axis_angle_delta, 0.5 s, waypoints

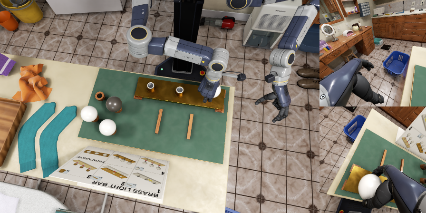R 425 156 999, -44 16 -89, 85 -25 -46, 74, tips 16 1 125, 24 90 125, 6 90 125, -10 43 56, -22 42 51. L 507 395 1016, 32 -29 -90, -68 -74 0, 86, tips 15 4 124, 24 -97 125, 7 -97 125, -10 -41 66, -21 -39 59. Base. Camera 840 16 1895, -32 -10 -94, -13 99 -6

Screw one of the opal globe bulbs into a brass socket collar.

right position: -0.5 -0.2 -0.2; rotation: -0.01 0.01 -1.00 60.4; gripper: 5.9; thumb: 0.0 2.5 -0.1; index: -0.1 -1.4 0.0; middle: 0.0 -1.1 0.0; ring: 0.0 0.0 0.0; little: 0.1 -0.1 0.1
left position: 0.0 -0.1 0.0; rotation: -0.85 0.26 0.45 0.1; gripper: 8.6; thumb: 0.0 0.0 0.0; index: 0.0 0.0 0.0; ring: 0.0 0.0 -0.1; little: 0.0 0.0 -0.1
base: 0.0 0.0 0.0
